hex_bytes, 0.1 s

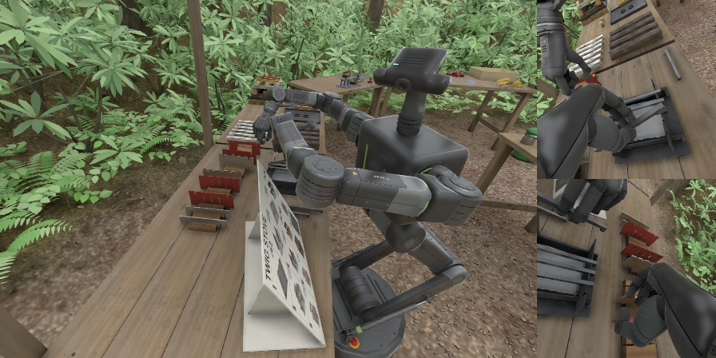R 2 502 1034, 1 100 0, -52 0 -85, 7, tips 18 31 106, 18 63 108, 7 43 74, -10 40 66, -22 39 60. L 98 491 869, 18 98 2, 8 0 -100, 3, tips 15 -37 124, 23 -55 125, 6 -55 125, -10 -43 56, -22 -42 51. Base. Camera 644, 2 56 83, 100 -4 0

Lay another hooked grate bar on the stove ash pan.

800800800800800800EC08008008008008008008008008008008008008008008007F87C689982177D8D4FFF800800800800800800800800800800800800800800800800800800
